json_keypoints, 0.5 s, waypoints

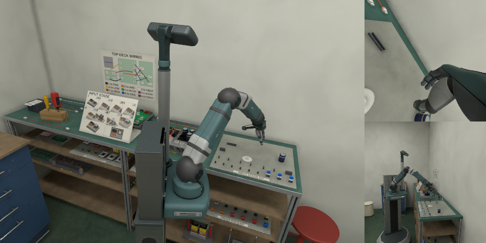R 531 456 123, 31 -13 -94, 37 93 0, 39, tips 15 20 125, 24 74 125, 6 74 125. Base. Camera 2 -777 867, 2 89 -45, 100 0 4
{"arm": {"points": [494.1, 471.4, 236.6, 520.3, 428.7, 123.6, 542.0, 483.6, 123.3], "thumb": [15.2, 19.8, 124.6], "index": [23.8, 73.7, 125.5], "middle": [6.4, 73.8, 125.3]}, "base": [0.0, 0.0, 0.000]}

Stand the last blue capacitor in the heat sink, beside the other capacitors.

{"arm": {"points": [622.8, 429.0, 197.6, 642.7, 382.3, 85.0, 672.9, 432.8, 84.7], "thumb": [14.6, 20.1, 124.6], "index": [23.8, 73.6, 125.5], "middle": [6.4, 73.6, 125.2]}}
